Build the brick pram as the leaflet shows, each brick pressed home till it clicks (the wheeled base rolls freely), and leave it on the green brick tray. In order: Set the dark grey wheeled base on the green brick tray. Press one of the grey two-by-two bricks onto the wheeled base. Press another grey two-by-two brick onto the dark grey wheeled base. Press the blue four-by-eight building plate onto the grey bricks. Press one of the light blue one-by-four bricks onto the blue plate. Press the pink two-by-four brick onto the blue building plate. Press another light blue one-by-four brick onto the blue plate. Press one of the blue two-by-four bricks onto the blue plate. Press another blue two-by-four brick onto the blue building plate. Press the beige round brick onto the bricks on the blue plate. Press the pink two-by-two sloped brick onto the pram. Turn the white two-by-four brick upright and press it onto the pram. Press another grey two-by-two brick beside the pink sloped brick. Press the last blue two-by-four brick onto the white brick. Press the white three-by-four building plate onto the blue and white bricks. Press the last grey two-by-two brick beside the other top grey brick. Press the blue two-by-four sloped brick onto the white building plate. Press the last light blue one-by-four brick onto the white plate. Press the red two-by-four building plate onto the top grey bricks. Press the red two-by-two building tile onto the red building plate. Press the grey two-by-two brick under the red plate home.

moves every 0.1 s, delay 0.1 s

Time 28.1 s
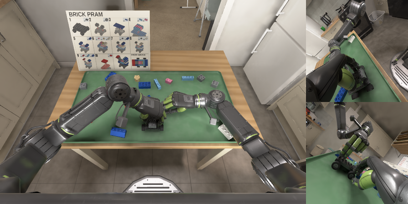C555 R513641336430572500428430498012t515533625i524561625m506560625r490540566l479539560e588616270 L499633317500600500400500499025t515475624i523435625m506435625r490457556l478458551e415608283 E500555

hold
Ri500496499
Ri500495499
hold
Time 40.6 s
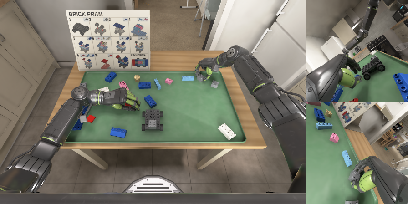C555 R565643391500600501437500577026t515526624i524567625m506567625r490540563l479539557e588587299 L479635335569572501428569499011t515466624i524440625m506440625r490460566l479461559e410616266 E500555

R499492499r500500497 L503503499
R499484499r500500497l501500498 L507507500
R498470497500502500500r500500497l500500498 L509508500
R494462493500504500500 L508508500
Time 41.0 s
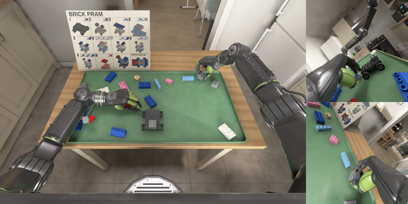C556 R565636391500600501438500578026t515526624i525567625m506567625r490540560l479540554e590585299 L482638335569572501428569499011t515466624i524440625m506440625r490460566l479461559e412617266 E500555

R479470481500507500500r500501497l500500498 L506507499
R464484468500509500500 L504506499
R456494461500511501500l500501498e515511482 L502505499
R454497460500513501500 L500505499
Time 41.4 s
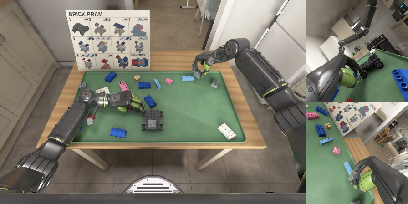C555 R552628380501600501448500585025t515526624i525567625m506567625r490541557l479540552e598588292 L484641336569572501428569499011t515466624i524440625m506440625r490460566l479461559e414618267 E500555

R453499460500514501500r500501499 L499504500
R453499460499515501500 L499503500
R454499461499515501500
R455498461500515500500r499502499l500501499
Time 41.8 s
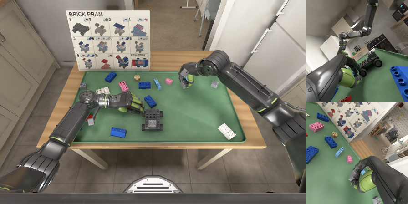C555 R533628363500600501467499595025t515526624i525567625m506567625r490542556l478541551e596594289 L484643336569572501428569499012t515466624i524438626m506440625r490460566l479461559e415618267 E500555

R454499460500514500500 Li500502499
R454499460500514500500 Li500503499
R454499460499513500500
R455499461499512501500
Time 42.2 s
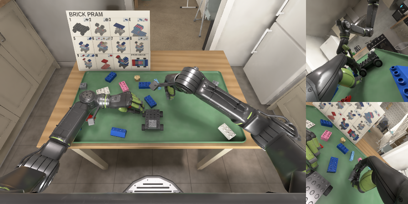C555 R513628345500600501488499599025t515526624i525567625m506567625r490543556l478542550e583603290 L484643336569572501428569499012t515466624i524438625m506440625r490460566l479461559e415618267 E500555

R459501464500510500500e461513504 Li499504499
R465504469500507500500e466510502
R479508480500504500500 Li499505499
R492512491499502500500
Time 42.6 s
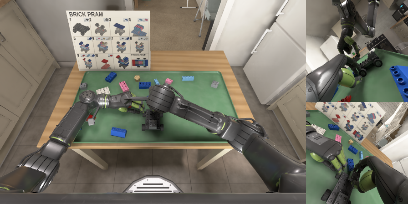C555 R499630333500600501499499600025t515526624i525567625m506567625r490543556l478542550e570608291 L484643336570572501428570499012t515466624i524438626m506440625r490460566l479461559e415618267 E500555

R499509498
Li499505499
Li499505499
Li499505499
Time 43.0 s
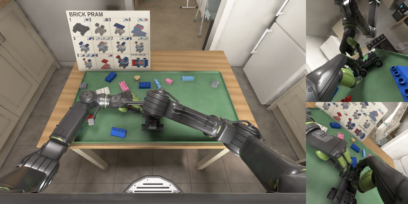C555 R498633332500600500500500600025t515526624i525567625m506567625r490543556l478542550e569609290 L484642336570572501428570499012t515466624i524439626m506440625r490460566l479461559e415618267 E500555

hold
Li500506499
hold
hold
Li499506498
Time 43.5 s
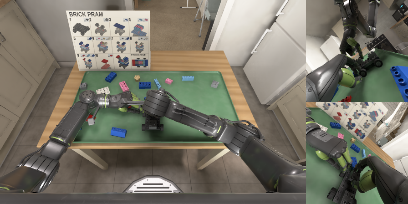C555 R498633332500600500500500600025t515526624i525567625m506567625r490543556l478542550e569609290 L484642336570572501428570499011t515466624i524439626m506440625r490460566l479461559e415618268 E500555

hold
R502499500
Li498505497
hold
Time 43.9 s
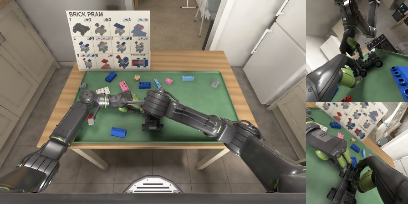C555 R499633333500600500500500600025t515526624i525567625m506567625r490543556l478542550e569609290 L484642336570572501428570499011t515466624i524440626m506440625r490460566l479461559e415618267 E500555

hold
hold
R501501499501500500500
R501502499502501499500 Li500506499
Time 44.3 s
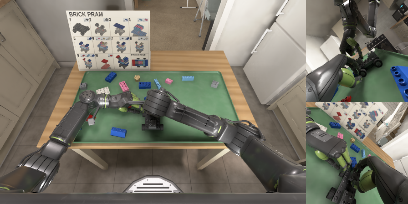C555 R499633333500600500500500600025t515526624i525567625m506567625r490543556l478542550e569609290 L484642336570572501428570499012t515466624i523439625m506440625r490460566l479461559e415618267 E500555

R501503499
R500502500
R501502500
R501502499 Li499506498
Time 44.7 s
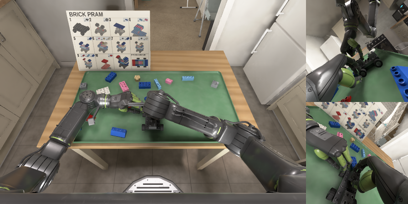C555 R499634333501600501501499600025t515526624i525567625m506567625r490543556l478542550e569610289 L484642336570572501428570499011t515466624i524439625m506440625r490460566l479461559e415618267 E500555

Li499507498
R500500499
hold
hold
